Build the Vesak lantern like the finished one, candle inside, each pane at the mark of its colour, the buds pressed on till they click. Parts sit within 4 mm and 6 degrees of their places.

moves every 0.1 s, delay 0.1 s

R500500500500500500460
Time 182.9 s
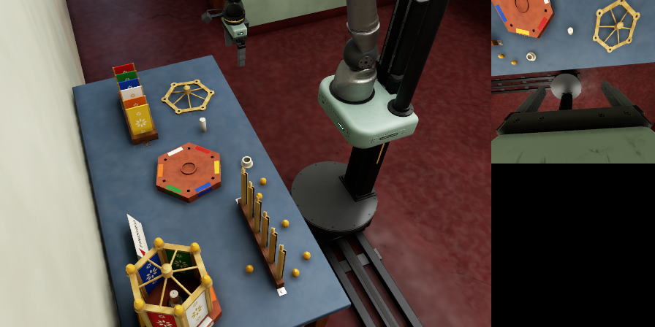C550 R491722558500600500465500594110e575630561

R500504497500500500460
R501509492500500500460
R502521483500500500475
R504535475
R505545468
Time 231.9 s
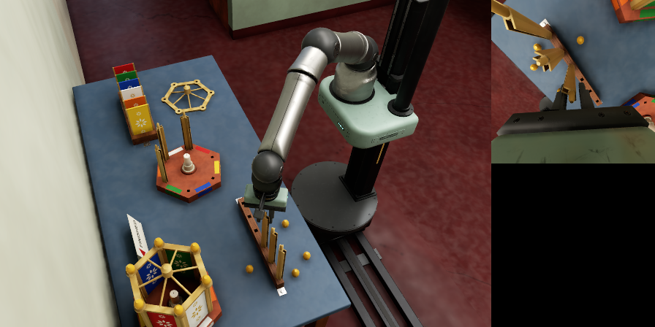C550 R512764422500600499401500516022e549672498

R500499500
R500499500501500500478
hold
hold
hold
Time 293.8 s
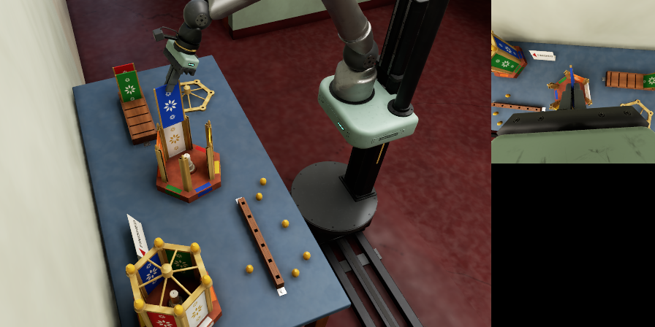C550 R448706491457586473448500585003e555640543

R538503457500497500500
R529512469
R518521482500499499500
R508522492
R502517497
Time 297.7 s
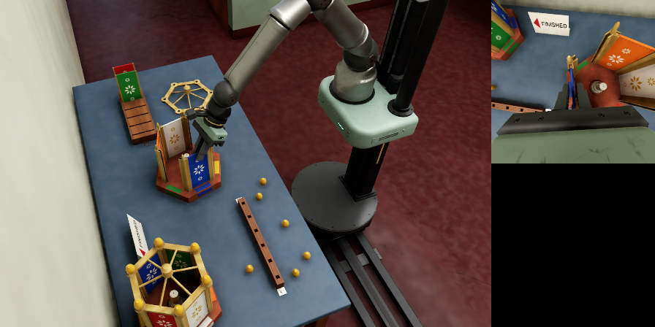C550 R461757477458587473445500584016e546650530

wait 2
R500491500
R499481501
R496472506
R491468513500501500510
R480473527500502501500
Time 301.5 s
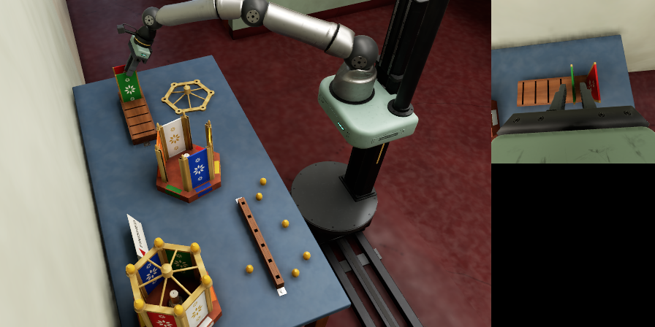C550 R389761584449583478465503594026e507699583

R497505499
R499502499
hold
R500500500500500500474
R500500500
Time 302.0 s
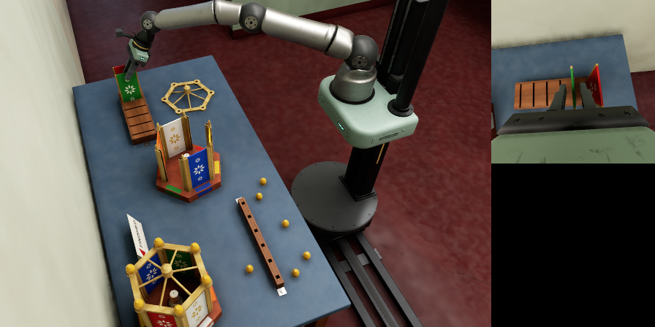C550 R388763584448583478465503594026e507701583

hold
hold
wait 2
R500492500
R500481500
R500465499500501500500
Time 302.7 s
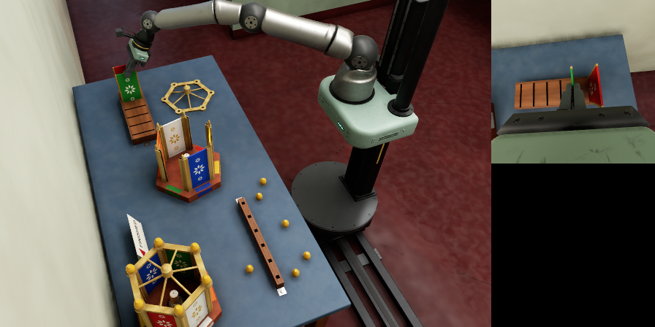C550 R388760584448583478465503594003e507700583

R501452498500502500500
R506443494500505499500
R511443489501508498500
R519448479501509498500
R527456470501510498500
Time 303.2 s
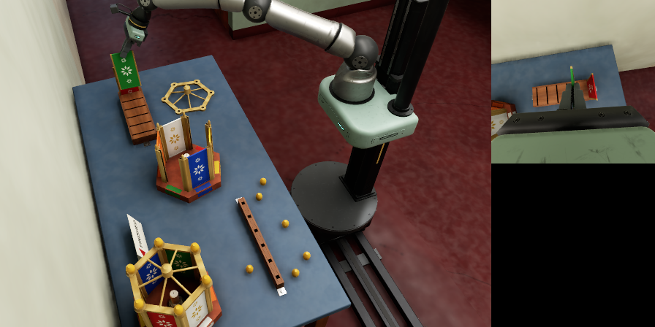C550 R391732580448584484474503596003e513681577

R533464464501511498500
R534473458501511498500
R534480454501511498500
R534484452500512499500
R531486450500512499500
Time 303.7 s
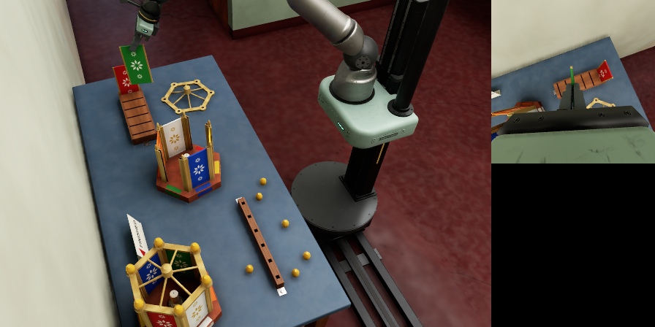C550 R409716557448585496495502600003e532654558

R529488449501512499500
R528489447501512499500
R527489446501512500500
R524490445501512501500e518497462
R522491444501511501500e515501462
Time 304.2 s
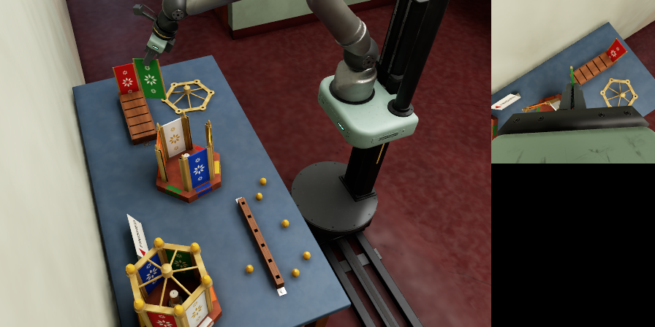C550 R424710531449585507516501599003e542648542

R521490443501510501500
R520491443501510501500
R517493442501510501500
R516495442500509502500
R514499444500508502500
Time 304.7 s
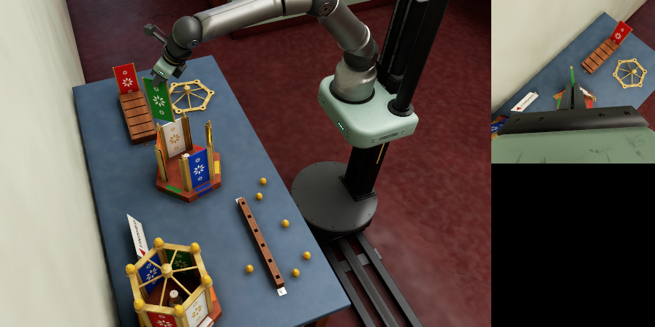C550 R436704496450584520537500593003e548654519

R512505450501506501500
R508516464501504501500
R506523480500502501500
R503521492
R500516498
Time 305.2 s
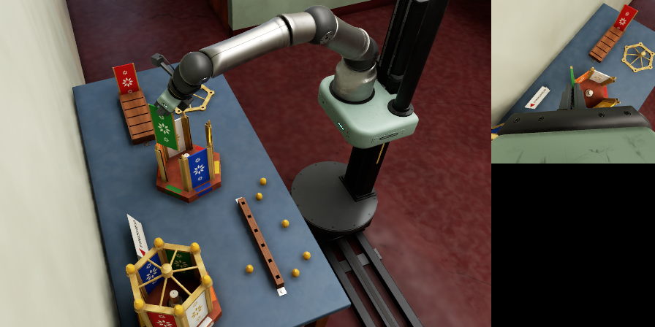C550 R441710476450583525545500589003e547662509

R500508500
hold
R500500500
hold
hold
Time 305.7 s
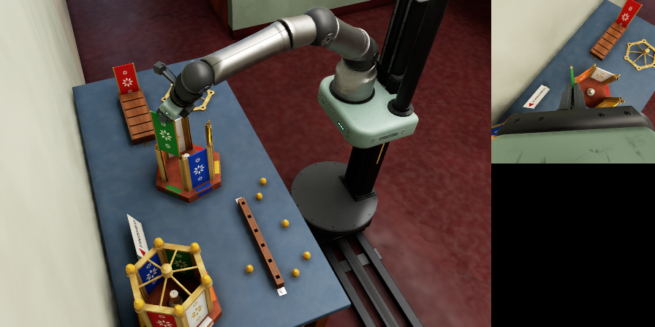C550 R441714475450583525545500589003e547663508

hold
R500501500
R500503500
R500504500
R500505501
R500505501
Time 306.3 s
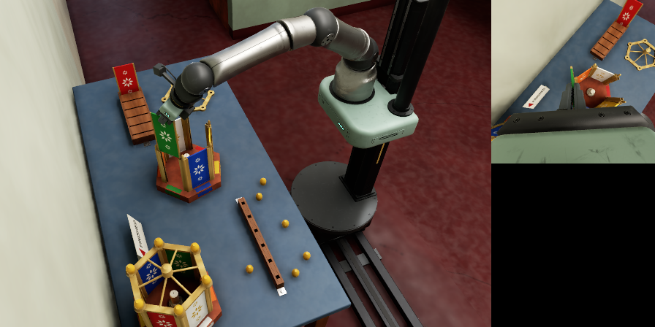C550 R441716475450583525545500590003e547663508

R500504500
R500504499
R500505500
R500504500
hold
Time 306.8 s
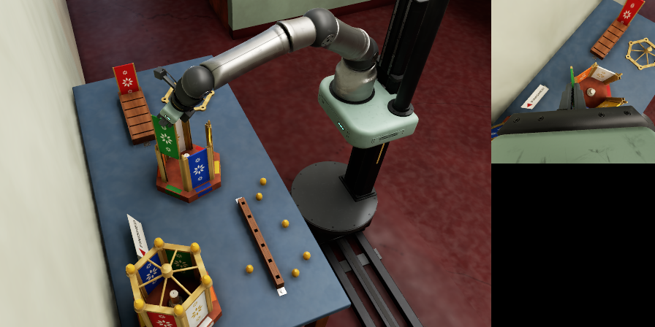C550 R441719476450583525545500590003e547663508

hold
hold
R500509500
R500521500
R500535500
R500544500
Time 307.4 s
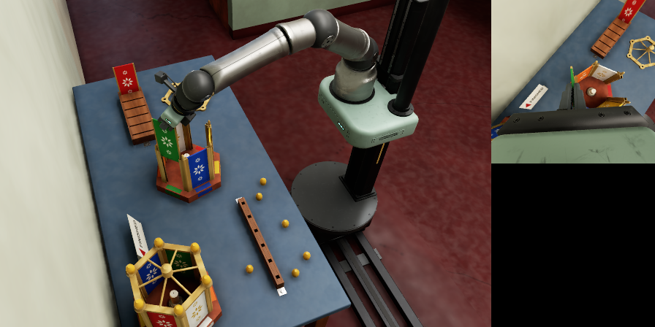C550 R441723475450583525545500589003e547664507

R500550500
R500550500
R500542500
R500533500
R500523500
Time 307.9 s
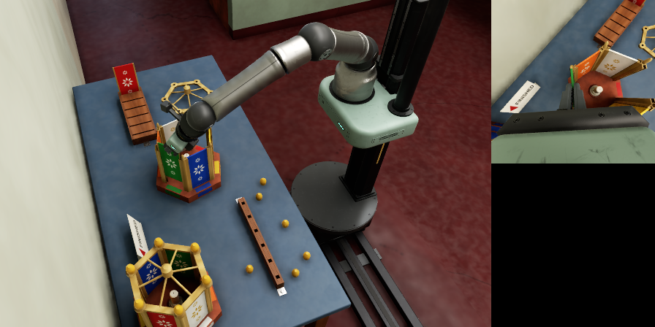C550 R441748475450583525545500589003e546671502

R500515500
R500507500
hold
hold
R500500500500500500513
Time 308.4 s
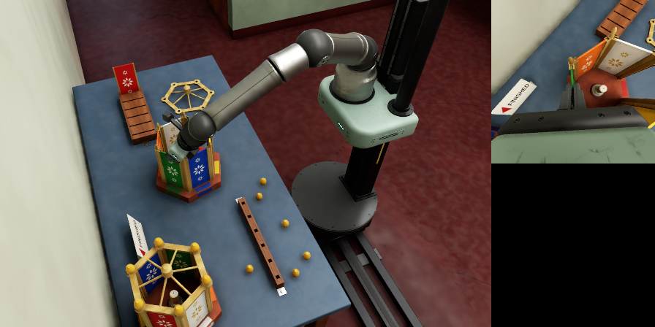C550 R441756476450583525545500590003e545674500

hold
hold
hold
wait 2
R500491500
R500481501
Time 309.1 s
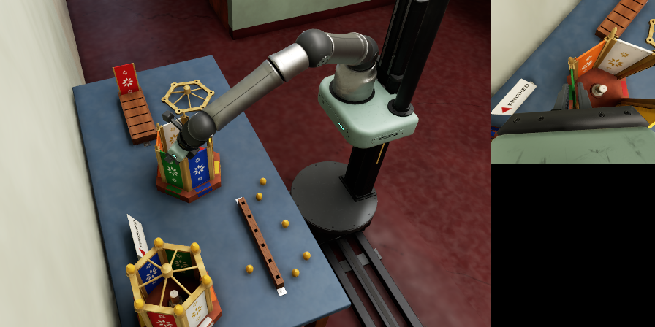C550 R441756476450583525545500590016e545674500

R497472509
R493470519499498499510
R486476536499494499500
R480486552499492500500
R476494559499491501500
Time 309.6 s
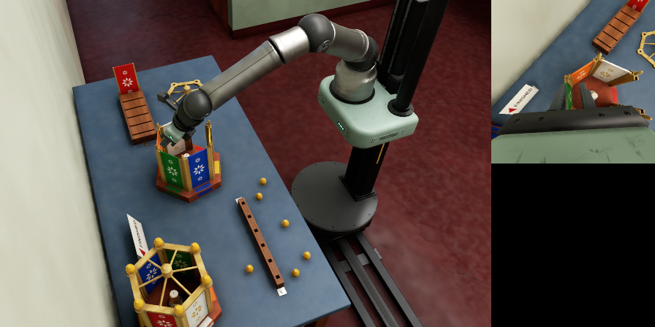C550 R436742488449583521539501592026e544663512

R476498560499490501500
R476502560499489501500
R476503560498488501500
R476504560498487502500
R476505560499487502500
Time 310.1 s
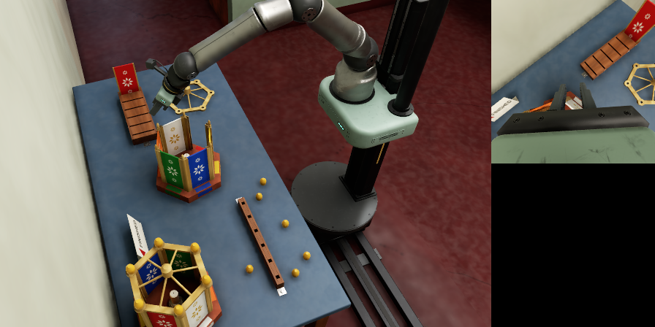C550 R423742521444582508519504598026e535656536

R476505559499487503500
R476505559499486503500
R477505560499486504500
R477506561499486504500
R477506561500487505500
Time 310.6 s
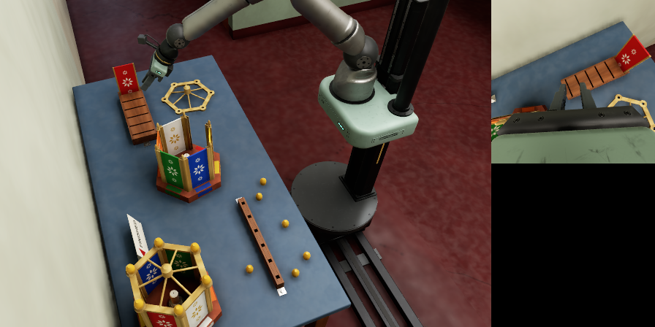C550 R410745554439579491493505600026e526661572

R476506561500488505500
R476507560500488505500
R477508560500489506500
R480509554500491505500
R483510544500493504500
